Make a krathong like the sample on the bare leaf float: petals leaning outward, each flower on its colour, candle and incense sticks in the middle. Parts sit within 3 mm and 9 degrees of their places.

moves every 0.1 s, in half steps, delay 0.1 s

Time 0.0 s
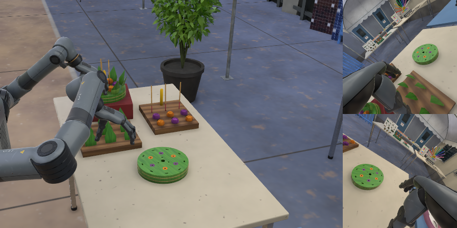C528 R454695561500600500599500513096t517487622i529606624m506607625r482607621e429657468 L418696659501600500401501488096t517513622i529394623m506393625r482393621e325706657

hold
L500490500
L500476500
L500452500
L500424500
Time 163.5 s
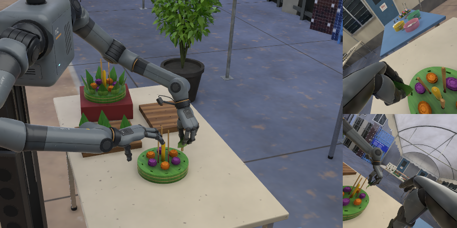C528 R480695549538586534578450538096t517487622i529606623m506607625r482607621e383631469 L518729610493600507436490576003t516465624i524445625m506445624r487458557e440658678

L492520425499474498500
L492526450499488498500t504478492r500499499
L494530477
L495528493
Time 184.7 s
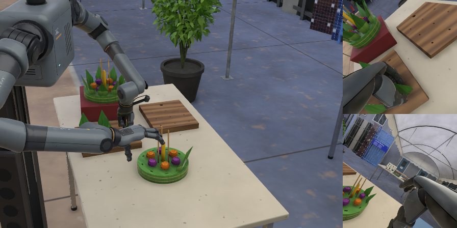C528 R480695549538586534578450538096t517487622i529606623m506607625r482607621e383631468 L458747663512594469533467412026t517474624i525432625m506432625r487460566e418640709

hold
Lt500493500i499506500m500505500
hold
Lt500493500i499507500m500505500
Lt500494500i499507500m500505500
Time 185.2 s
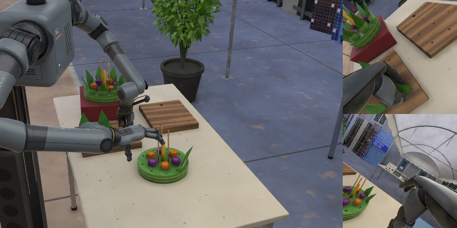C528 R480696549538586534578450538096t517487622i529606623m506607625r482607621e383631468 L458747663512594469533467412016t517469624i525437625m506436625r487460566e418640709

Lt500494500i499507500m500505500
Lt500499499i499507499m500505500
Li499507499m500505500
Li500502499m500505500
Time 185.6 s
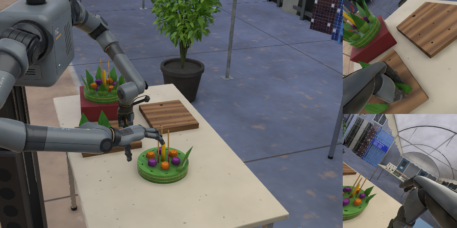C528 R480696549538586534578450538096t517487622i529606623m506607625r482607621e383631468 L458747663512594469533467412007t516466624i524443625m506442625r487460566e418640709

Lm500505500
Lt501495499i500503499m500501499
Lt501487497i499508498m500504498r500500498
Lt502483495i499510497m500505497r500500497
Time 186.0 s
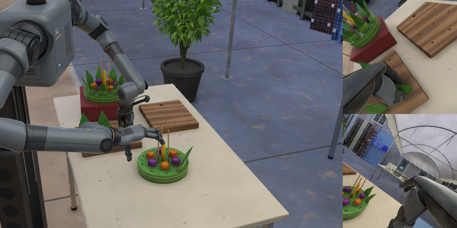C528 R480695549538586534578450538096t517487622i529606623m506607625r482607621e383631468 L458747663512594469533467412006t517467624i524445625m506445625r487460566e418640709

Lm500506497
Lt502484495i499510496m500507496r500500497
Lr500500497
Lm500507497
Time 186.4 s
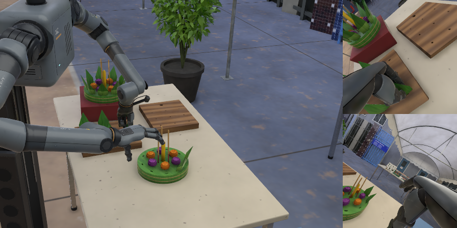C528 R480696549538586534578450538096t517487622i529606623m506607625r482607621e383631468 L458747663512594469533467412004t516466624i524446625m506445624r487460563e418640709

Lr500500497
L500494500
L500482503
L500466503r500499498
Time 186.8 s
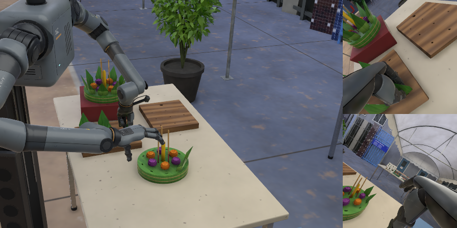C528 R480696549538586534578450538096t517487622i529606623m506607625r482607621e383631468 L458747663512594469533467412004t516466624i524446625m506445625r487460559e418639709

L500452503
L498450494500498500500
L496456476500492500500t502483494r500499499
L492466454500480500500t503481493i499511496m500508496
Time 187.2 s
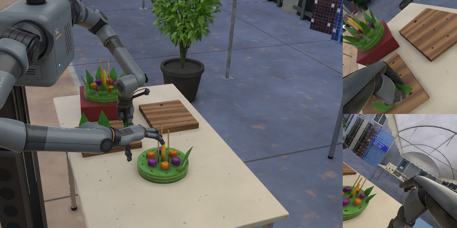C528 R480695549538586534578450538096t517487622i529606623m506607625r482607621e383631468 L457737662513594469534467412004t516466624i524446625m506445625r487459558e418634712

R500500500 L492472432500462500500t503483494i499510496m500507496r500499499
L495480423500444500500t502485495m500506497r500499499
L499486422501432502500t502484494m500507496
L502490426501428502500t503481494i499511496m500508496
